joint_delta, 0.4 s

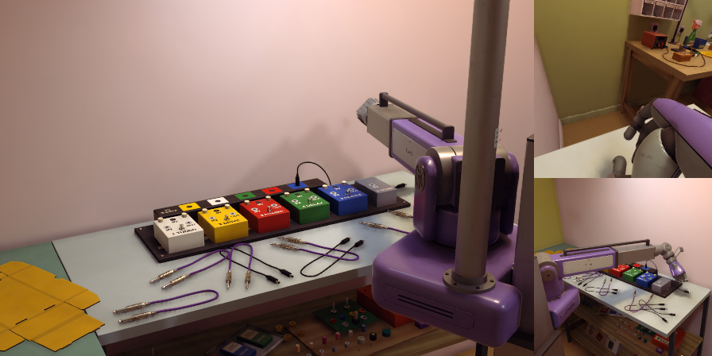R joints 43 86 224 -45 -81 132, 506 -623 103, 21 -45 -87, -93 -37 -3, 9, tips 18 28 104, 18 68 105, 7 36 86, -9 31 79, -18 32 70. Torso joints 649. Base. Camera -491 1233 797, 61 -72 -34, -77 -64 -2

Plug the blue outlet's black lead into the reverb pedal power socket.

R499500499499499501500t500500500i500500500m500500500r500500499l500500500 B488474500
